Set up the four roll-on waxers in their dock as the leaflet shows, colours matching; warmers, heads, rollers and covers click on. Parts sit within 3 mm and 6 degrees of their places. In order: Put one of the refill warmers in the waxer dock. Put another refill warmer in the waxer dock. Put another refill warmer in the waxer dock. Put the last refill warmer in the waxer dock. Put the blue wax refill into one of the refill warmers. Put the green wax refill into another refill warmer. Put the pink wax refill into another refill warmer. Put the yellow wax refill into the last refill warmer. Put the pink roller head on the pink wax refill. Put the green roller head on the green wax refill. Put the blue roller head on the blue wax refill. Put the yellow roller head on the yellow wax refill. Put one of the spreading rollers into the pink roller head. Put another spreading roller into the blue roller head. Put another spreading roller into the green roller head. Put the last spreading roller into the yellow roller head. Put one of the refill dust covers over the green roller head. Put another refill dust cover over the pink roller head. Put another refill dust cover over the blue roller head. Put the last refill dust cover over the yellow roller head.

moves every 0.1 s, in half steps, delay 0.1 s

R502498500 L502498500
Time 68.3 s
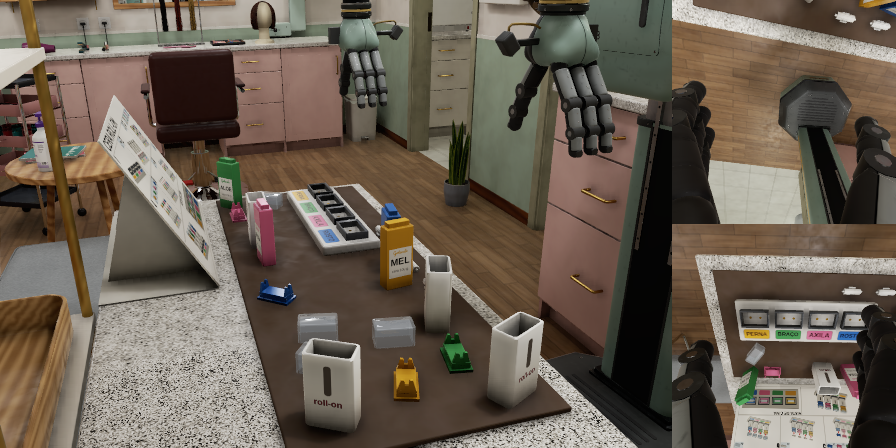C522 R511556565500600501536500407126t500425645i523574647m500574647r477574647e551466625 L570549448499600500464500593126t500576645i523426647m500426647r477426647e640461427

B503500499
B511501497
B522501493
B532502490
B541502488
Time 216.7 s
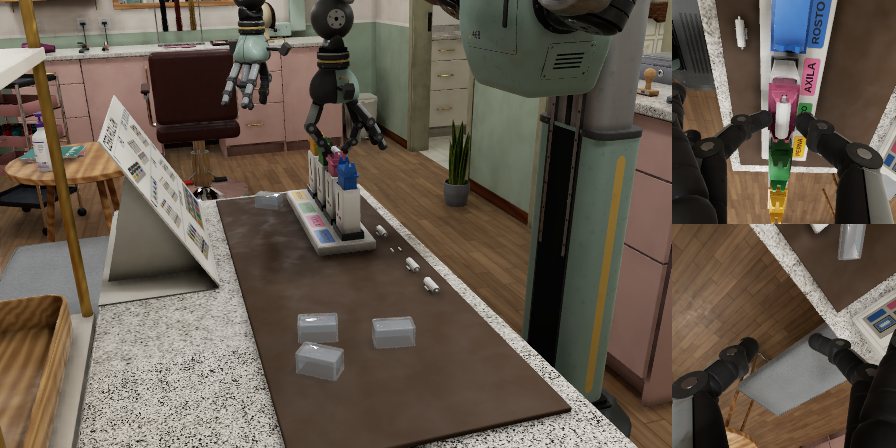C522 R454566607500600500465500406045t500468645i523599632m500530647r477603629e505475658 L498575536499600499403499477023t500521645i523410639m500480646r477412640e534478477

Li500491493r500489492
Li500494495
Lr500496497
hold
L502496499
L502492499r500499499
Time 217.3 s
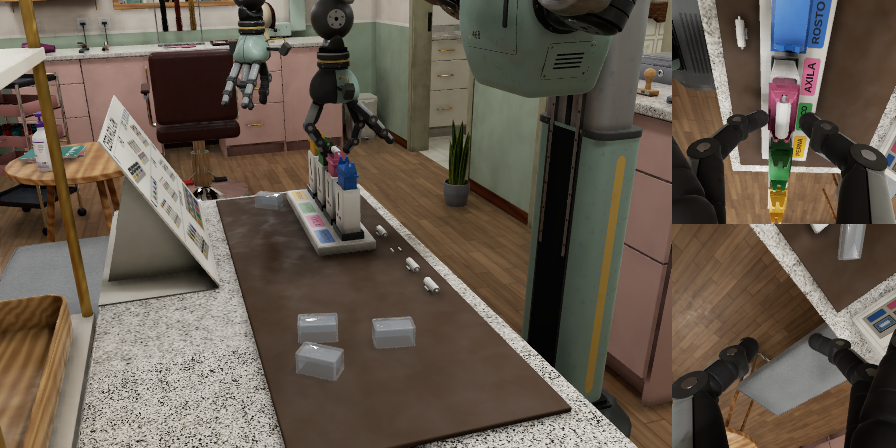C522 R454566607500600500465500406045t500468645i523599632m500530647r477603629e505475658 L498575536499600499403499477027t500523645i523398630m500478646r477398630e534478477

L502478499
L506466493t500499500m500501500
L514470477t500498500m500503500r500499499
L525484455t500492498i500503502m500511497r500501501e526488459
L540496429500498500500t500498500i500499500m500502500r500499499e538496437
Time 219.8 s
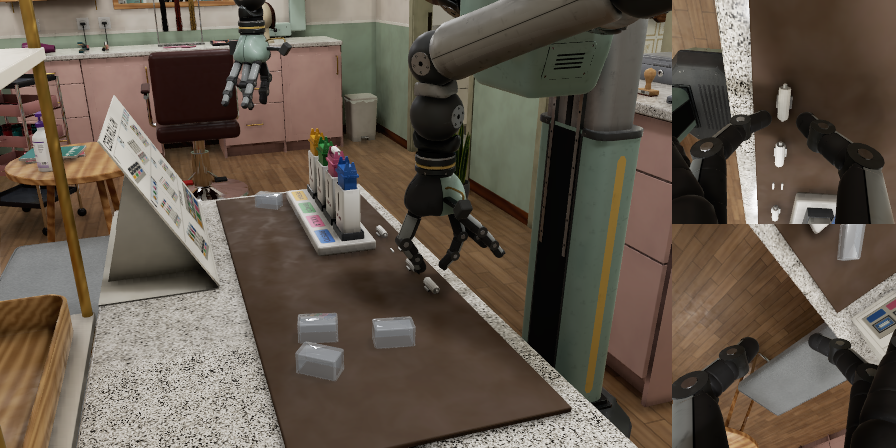C522 R454566607500600500465500406045t500468645i523599632m500530647r477603629e505475658 L535605467500600500403500474022t500520645i523398629m500481646r477400631e587502426

hold
hold
L500498502
hold
hold
L501498502
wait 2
L504504501
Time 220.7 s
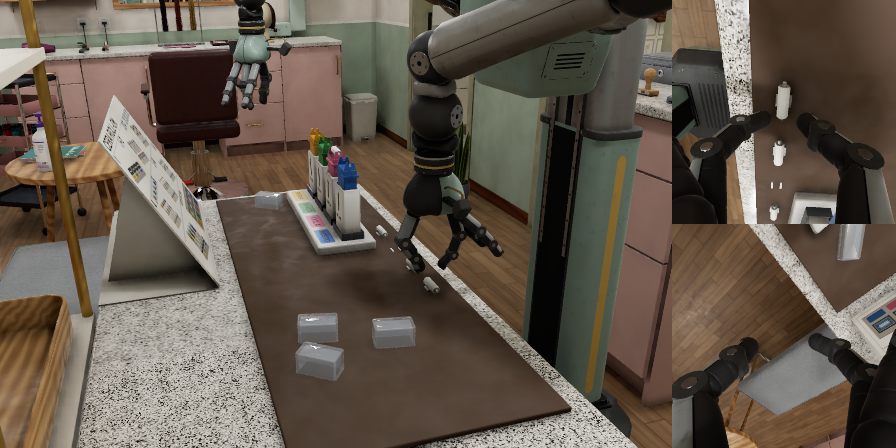C522 R454565607500600500465500406045t500468645i523599632m500530647r477603629e505475658 L535605467500600500404500474022t500520645i523398629m500481646r477400631e586502426

L504512501
L503520503500502502500
L501524502
L502524500e491522502
L502520500e493524502
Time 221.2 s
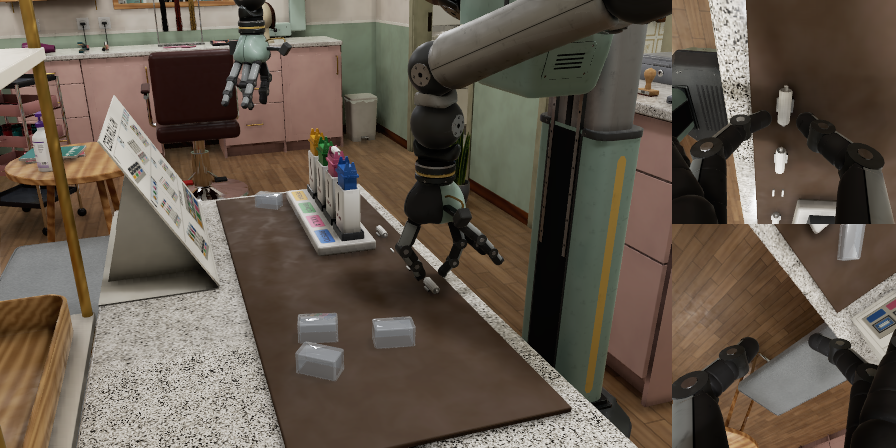C522 R454565607500600500465500406045t500468645i523599632m500530647r477603629e505475658 L535610468500600500403500475022t500520645i523398629m500481646r477400631e585505426

L502516500
L502508500
hold
hold
Lt500498500m500501500r500498498
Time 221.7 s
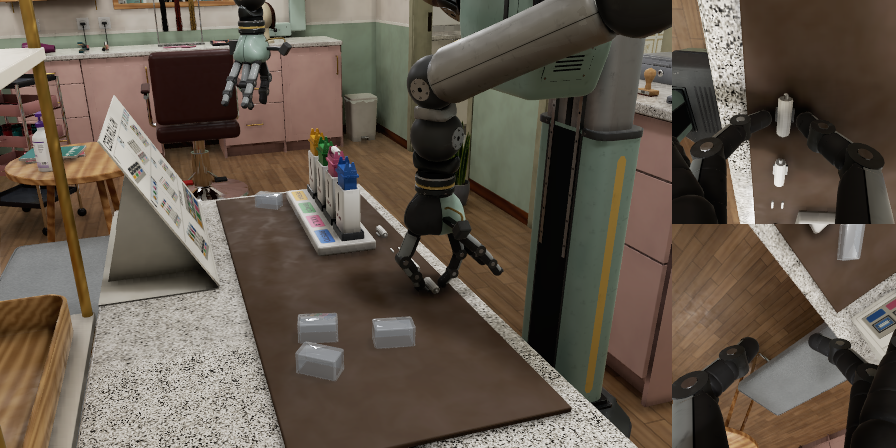C522 R454565607500600500465500406045t500468645i523599632m500530647r477603629e505475658 L535613467500600500403500474022t500520645i523398629m500481646r477400631e585507426

Lt500495500m500505500
hold
Lt500495500m500505500
Lt500495500m500505500
Lt500495500m500505500
Lt500499500m500505500
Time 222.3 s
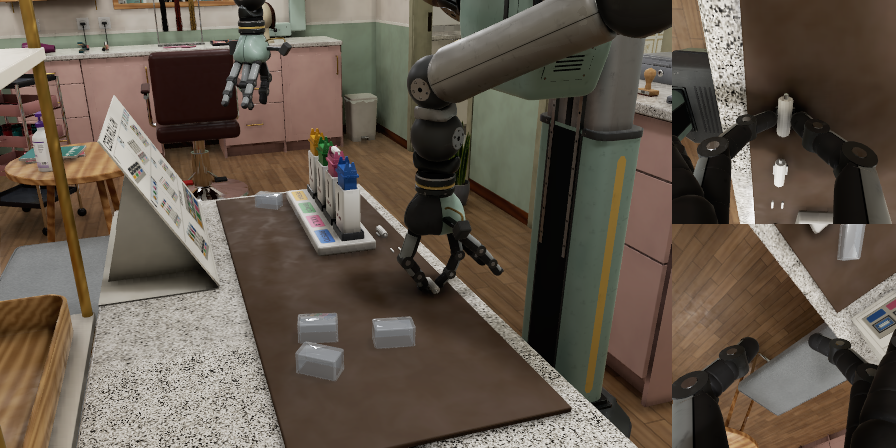C522 R454565607500600500465500406045t500468645i523599632m500530647r477603629e505475658 L535613467499600500403500474010t500515645i523398629m500487647r477400632e585507426

Lt500498499i500501501m500504498
Lt500497498i500504503m500505497r500500499
Lt500495498i500505504m500506497r500501501
Li500505504m500505498r500502501
Lr500501500
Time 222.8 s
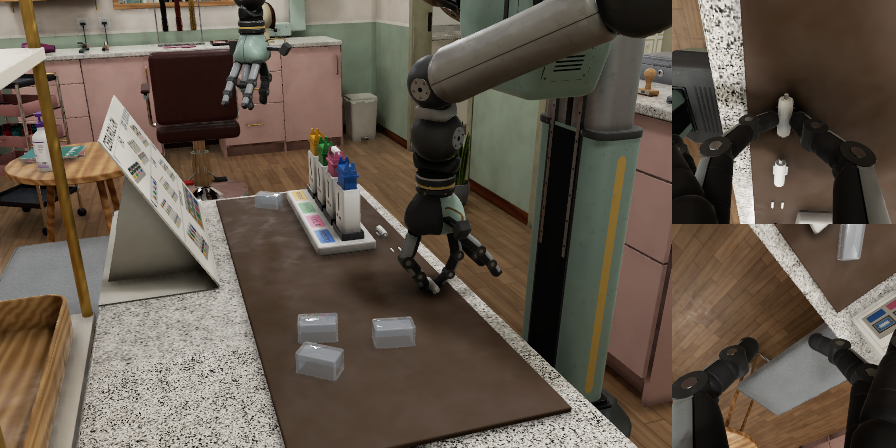C522 R454566607500600500465500406045t500468645i523599632m500530647r477603629e505475658 L535613467500600500403500474008t500514645i523401632m500488646r477403634e585507426

Li500504503r500501500
L501496502i500504503r500505503
L496478509
L489456518i500503503
L479438534
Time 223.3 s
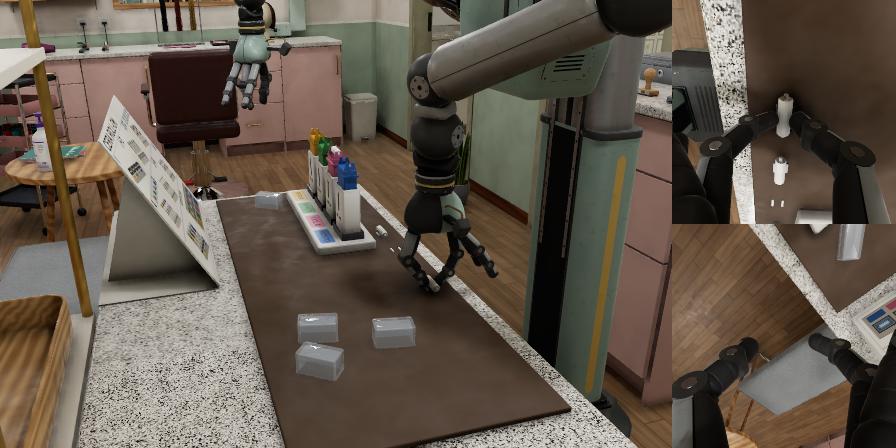C522 R454565607500600500465500406045t500468645i523599632m500530647r477603629e505475658 L535610469499600500403499474008t500514645i523406636m500488646r477408637e584505427

L472428549
L465424557
L463426557i500499499r500501501e439450532
L463424559e439430541
L463424559500502498500e444430544
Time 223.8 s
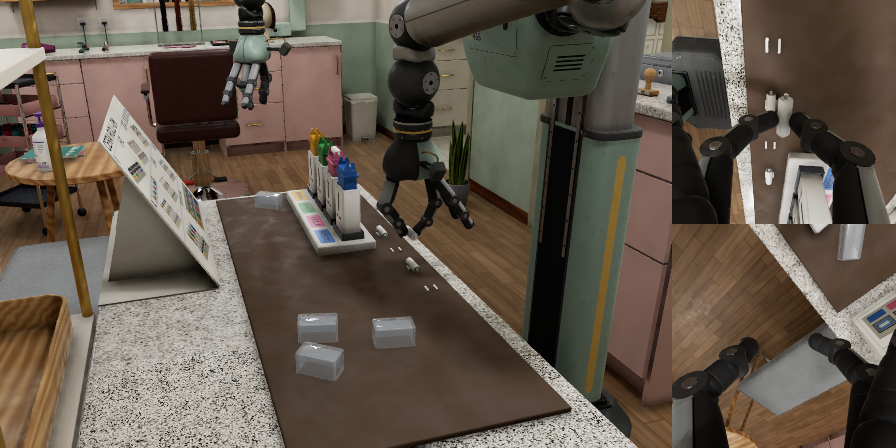C522 R454565607500600500465500406045t500468645i523599632m500530647r477603629e505475658 L527593480499600500403499474008t500514645i523408638m500488646r477409637e574496431

L465424559i500501501e451428550
L465426557e457434551
L467434552e464450545
L467444550i500499499e465454549
L467466552e462456555
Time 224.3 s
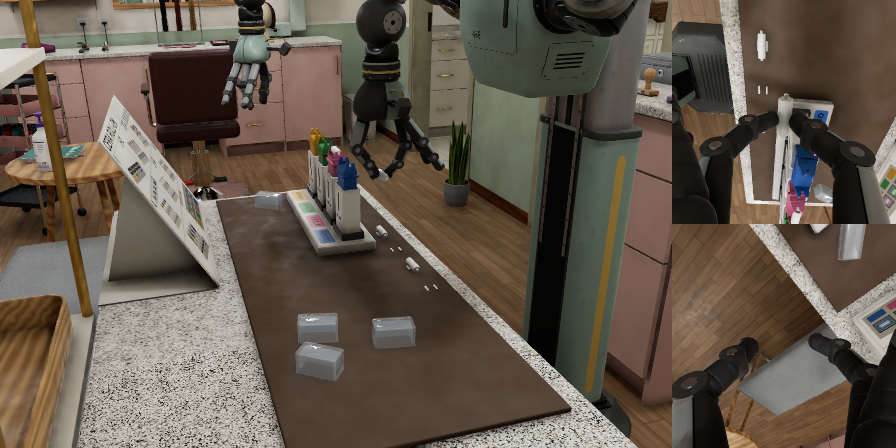C522 R454566607500600500465500406045t500468645i523599632m500530647r477603629e505475658 L516573496500600500403500475008t500514645i523408638m500488646r477409638e562478443

L466484556500502500500e456472555
L463498561i500501500e447490555
L460502562
L469504550i500502501
L479502534
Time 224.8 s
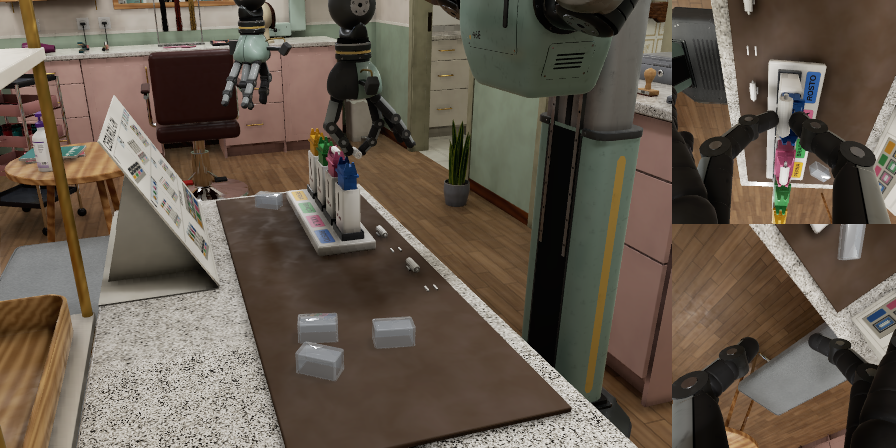C522 R454566607500600500465500406045t500468645i523599632m500530647r477603629e505475658 L506569511501600500403501476008t500514645i523408637m500488646r477409638e549471458

L492500517
hold
hold
hold
hold
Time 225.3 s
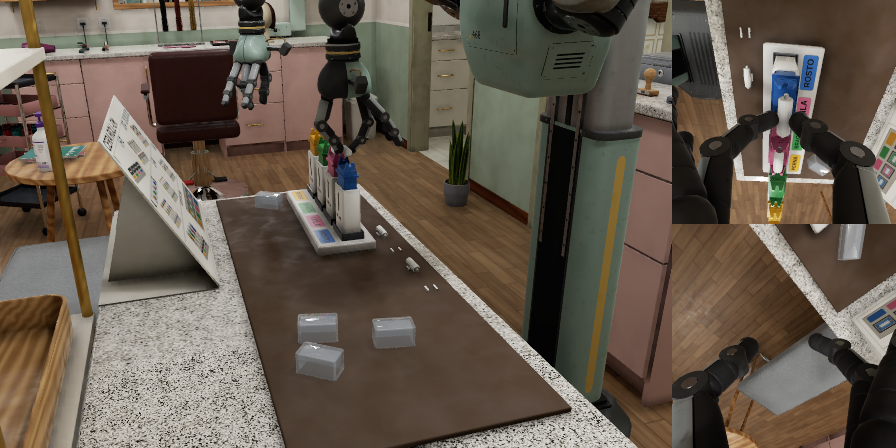C522 R454566607500600500465500406045t500468645i523599632m500530647r477603629e505475658 L503569516500600500403500476008t500514645i523409638m500488646r477409638e546472462

hold
L502500499
L503500497
hold
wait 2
L504504499500502502500
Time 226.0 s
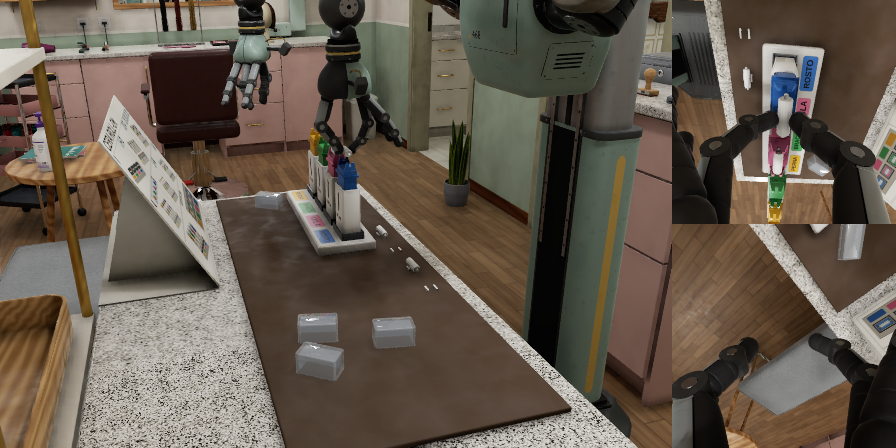C522 R454566607500600500465500406045t500468645i523599632m500530647r477603629e505475658 L503570516500600500403500476008t500514645i523409638m500488646r477409638e546472462

L504510499
L504512499
L504512499501500502500
L504512499
L504510499
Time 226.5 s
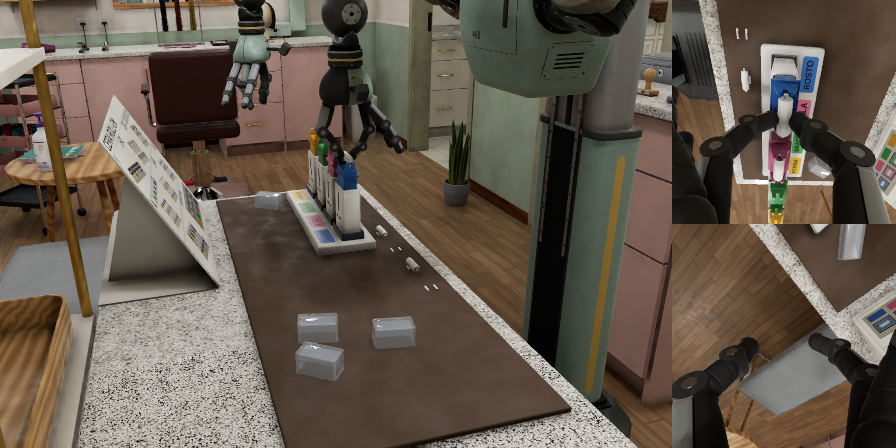C522 R454566607500600500465500406045t500468645i523599632m500530647r477603629e505475658 L503573516499600500403499477008t500514645i523409638m500488646r477409638e546473461

L502508499
L502508499
L502506499
hold
L502500500
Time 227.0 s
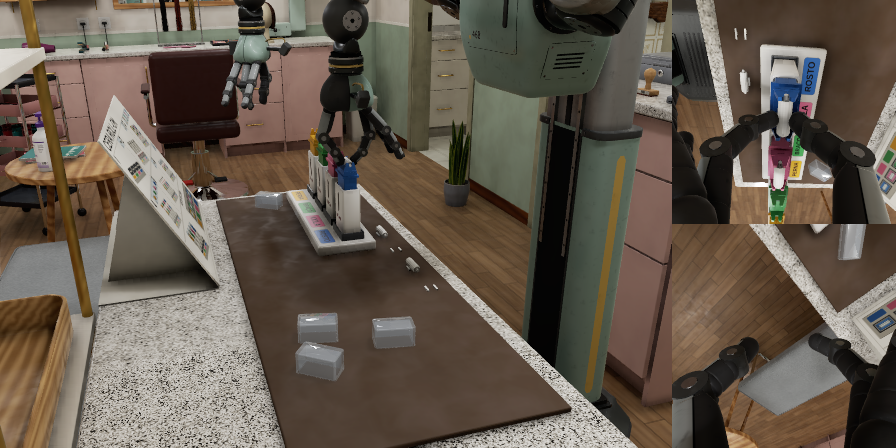C522 R454566607500600500465500406045t500468645i523599632m500530647r477603629e505475658 L503575516499600500403499477008t500514645i523409638m500488646r477409638e545475461

hold
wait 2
L502502499t500489496m500516494r500499500
L502504499t500480490i500501501m500529484r500501501
L502508499t500471483i500505503m500541472r500505503
L502512499i500507504
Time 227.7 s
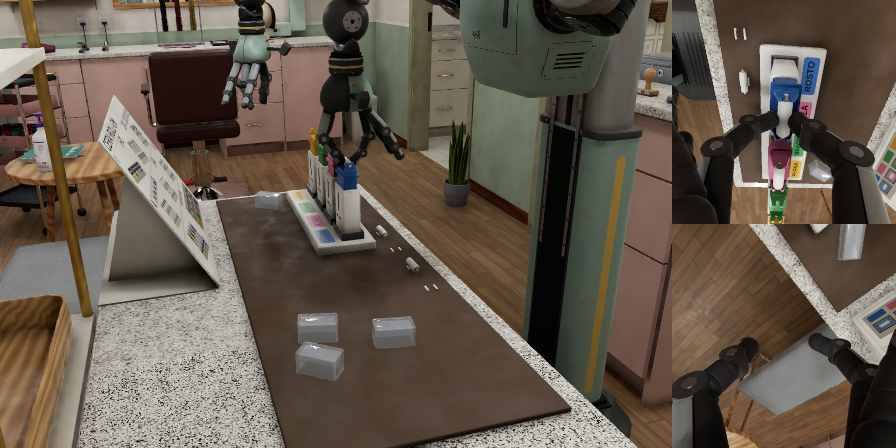C522 R454565607500600500465500406045t500468645i523599632m500530647r477603629e505475658 L503575516498600500403498477005t500512644i523410639m500489646r477410639e545475461

L502514499i500507504r500506503
L504518499i500507504r500507504
Lt500473485i500506503r500507504
L504514499
L504506499i500504502m500541472r500504501
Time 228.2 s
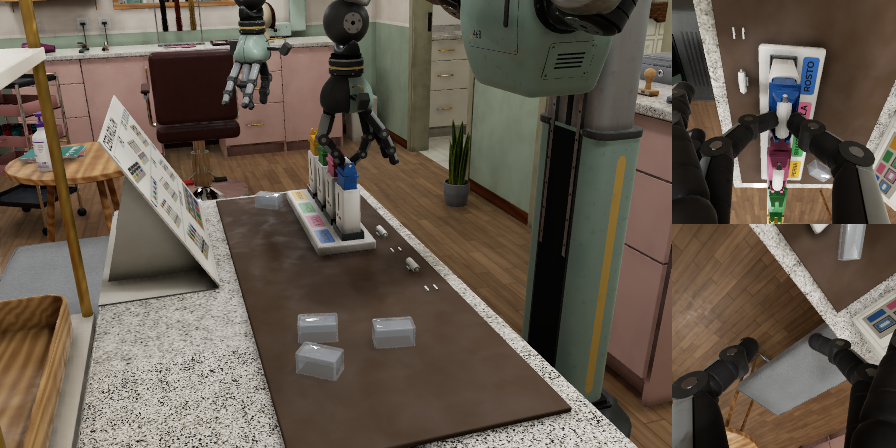C522 R454566607500600500465500406045t500468645i523599632m500530647r477603629e505475658 L503576516498600500403498477005t500511643i523420644m500489646r477420644e545475461

L504498499
L504492499
L504488499
L502488499
hold
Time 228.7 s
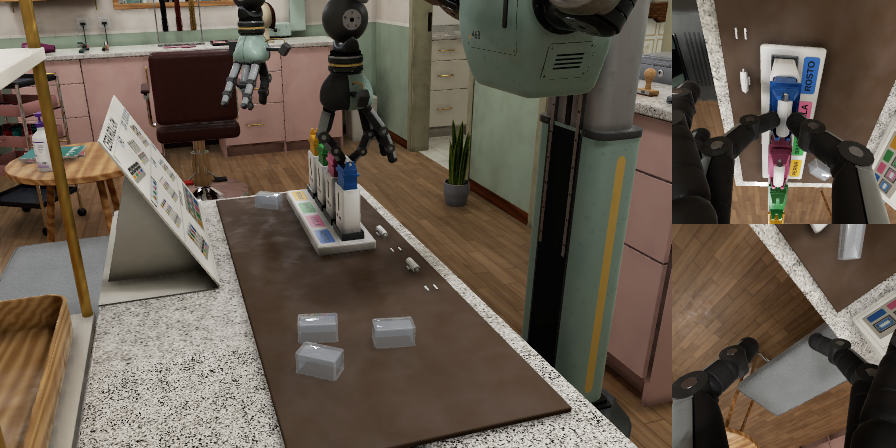C522 R454566607500600500465500406045t500468645i523599632m500530647r477603629e505475658 L503574516499600500403499477004t500511644i523422645m500489646r477422644e545475461

hold
hold
L502504499
L502510499t500479488m500532481
Lt500492497m500512495e496498507
Lt500501500m500500501
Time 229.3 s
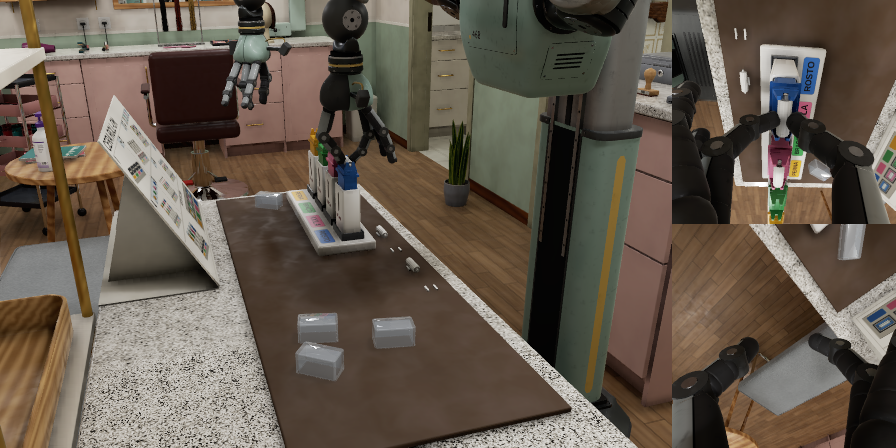C522 R454566607500600500465500406045t500468645i523599632m500530647r477603629e505475658 L503575516498600500403499477005t500511644i523422645m500489646r477422644e545474461

L504500501m500499500
hold
Lt500500499m500500499
Lt500503499i500497499m500498499r500497499
Lt500508500i500490495m500494500r500490495
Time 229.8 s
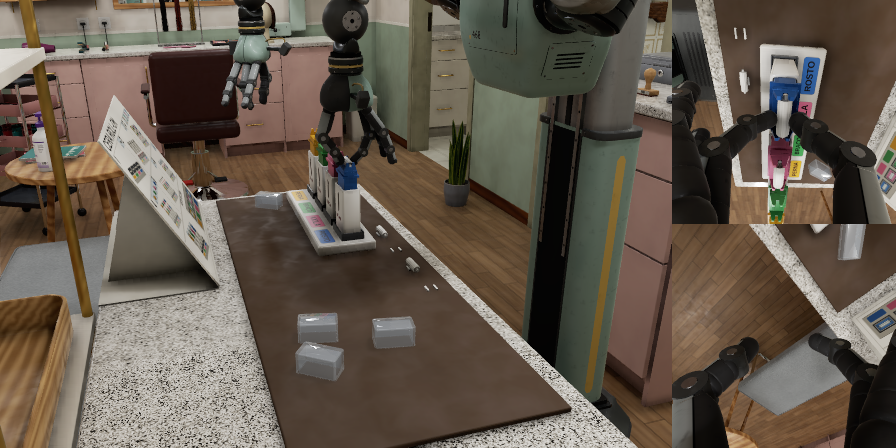C522 R454566607500600500465500406045t500468645i523599632m500530647r477603629e505475658 L503575516499600500403499477010t500514644i523422645m500486646r477422644e545474461

Lt500511501i500486492m500490500r500487493
Lt500508501i500483489m500493501r500486492
Li500487491m500497500r500489493
Lt500501500i500490492r500490493
Li500494495r500492494
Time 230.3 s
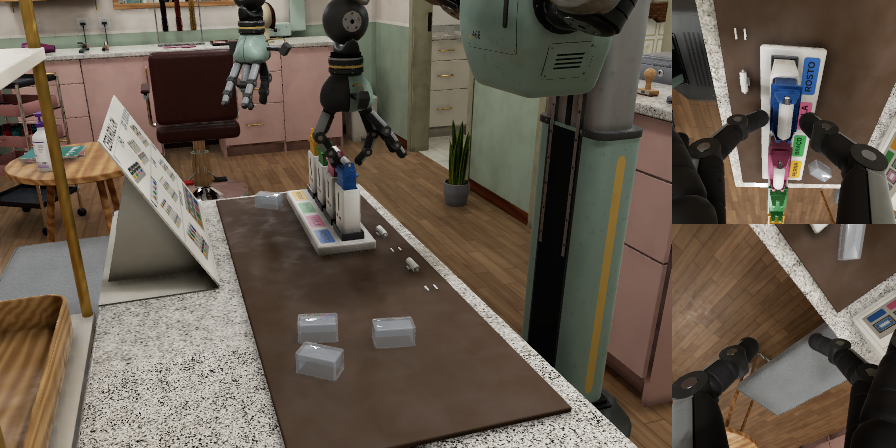C522 R454566607500600500465500406045t500468645i523599632m500530647r477603629e505475658 L503575516499600500403499477027t500523645i523402633m500479646r477404634e545474461

Li500496496r500494495
L502498499
hold
L502494499i500499499r500499499
L502478499i500499500
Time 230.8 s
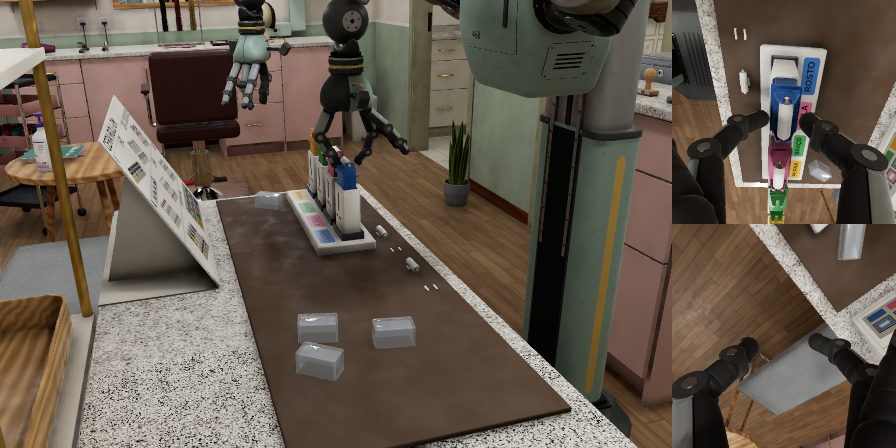C522 R454566607500600500465500406045t500468645i523599632m500530647r477603629e505475658 L503575516499600500403499477027t500523645i523398629m500479646r477398629e545474461

L505464497t500499500m500501500
L518470484t500498500m500503500
L531484466t500492498i500503503m500512496r500503503
L545496451499498498500t500498500i500501500m500501500r500499500
L548504446t500494499i500501501m500508498r500502501
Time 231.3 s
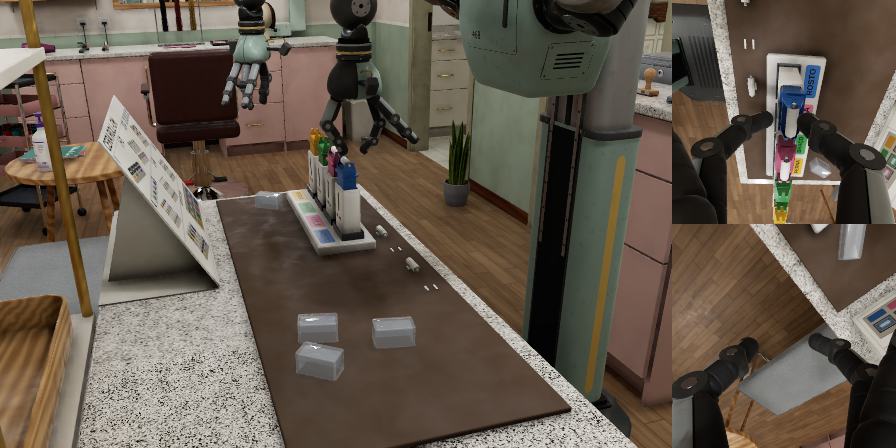C522 R454566607500600500465500406045t500468645i523599632m500530647r477603629e505475658 L509569510499600500403499476016t500519644i523399630m500486644r477398630e552472455

L545520451500498500500t500502501i500498498m500495502r500499499
L538538462r500498498
L536562461500498498500e513536470
L539578458e514542468
L541586459500498500500
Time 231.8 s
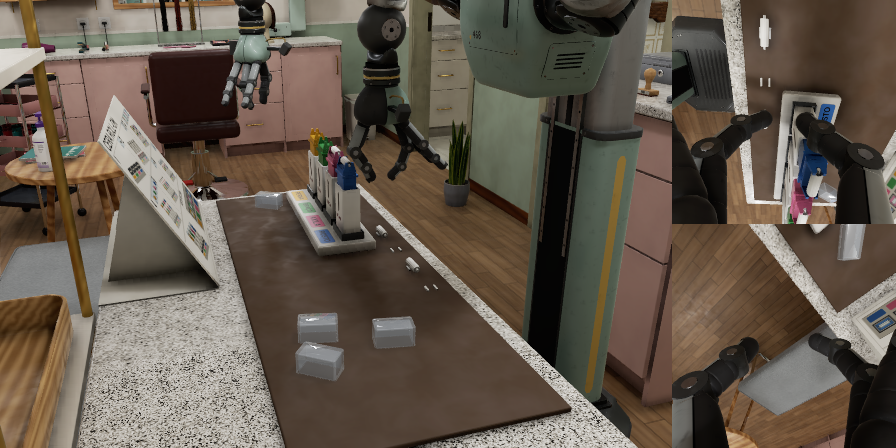C522 R454566607500600500465500406045t500468645i523599632m500530647r477603629e505475658 L518580499500600500403500475021t500520645i523399631m500481646r477399631e559477446

L543588457
L539582460e522570460
L533570465500498500500e523570466
L527554474e521558474
L518534484e517544481
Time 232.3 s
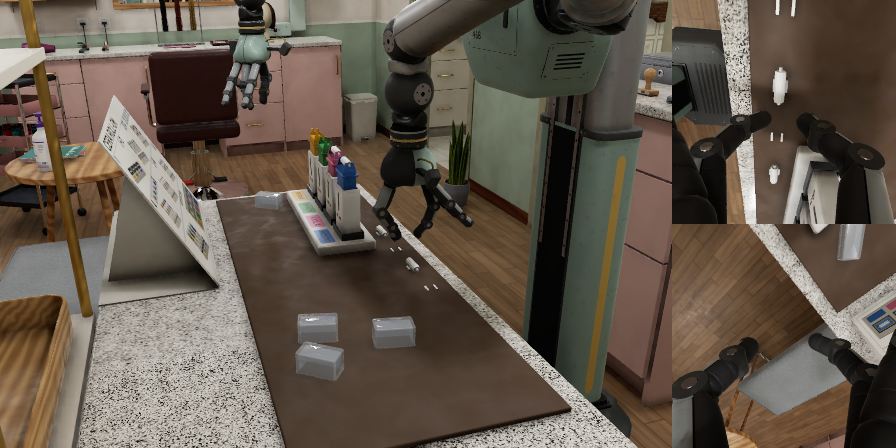C522 R454566607500600500465500406045t500468645i523599632m500530647r477603629e505475658 L529603487500600500404500473022t500521645i523399631m500481646r477399631e566496435

L510516492e508528492
Le500508498
hold
hold
hold
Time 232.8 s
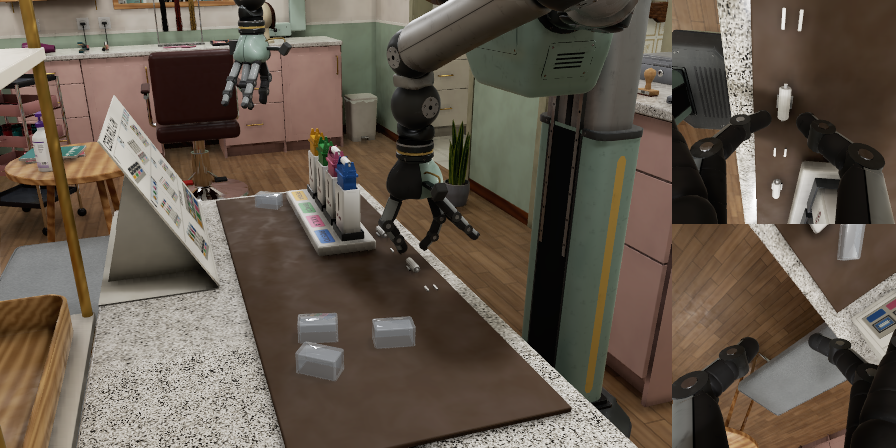C522 R454565607500600500465500406045t500468645i523599632m500530647r477603629e505474658 L530605486500600500404500473022t500521645i523399631m500481646r477399631e567500434

hold
hold
L501498502
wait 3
L502506500
L501512502
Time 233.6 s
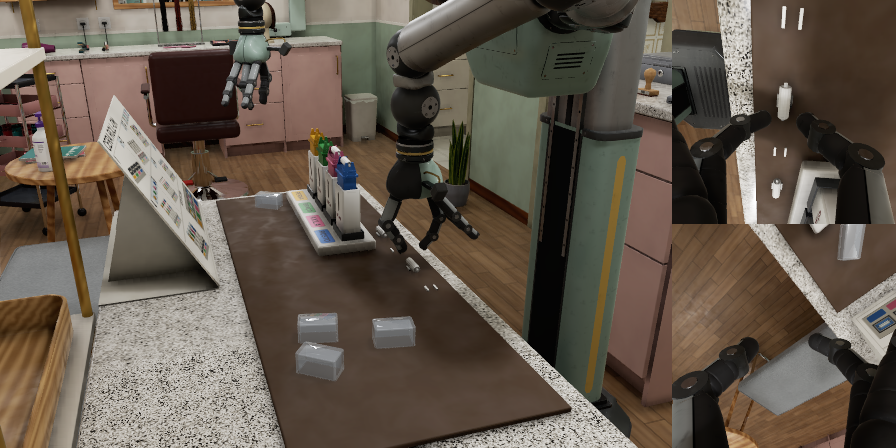C522 R454565607500600500465500406045t500468645i523599632m500530647r477603629e505474658 L530606487500600500404500473022t500521645i523399631m500481646r477399631e567500434

L501518502500502500500
L502524500
L502526500
L502522500
L502516500
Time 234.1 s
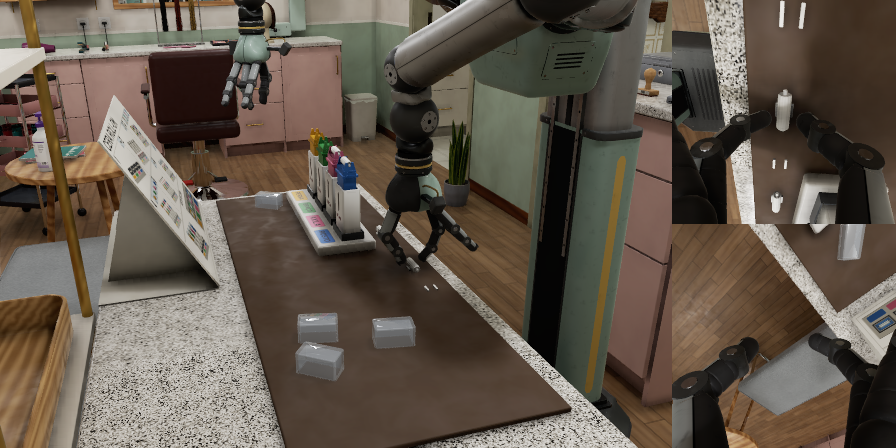C522 R454566607500600500465500406045t500468645i523599632m500530647r477603629e505475658 L530612487500600500403500474022t500521645i523399631m500481646r477399631e565503434

L502508500
hold
hold
Lt500499500i500498498m500501500r500498498
Lt500495500m500504500
hold
